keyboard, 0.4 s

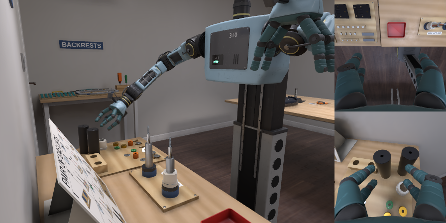R -301 275 1011, -59 60 -53, -66 0 75, 60, tips 19 -38 131, 19 38 131, -19 38 131, -19 -38 131. L 242 3 448, 0 100 0, -51 0 86, 112, tips 19 66 131, 19 -66 131, -19 -66 131, -19 66 131. Base. Camera 416, 0 21 98, 100 0 0

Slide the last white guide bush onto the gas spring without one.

R> a18 f47 w19 x1
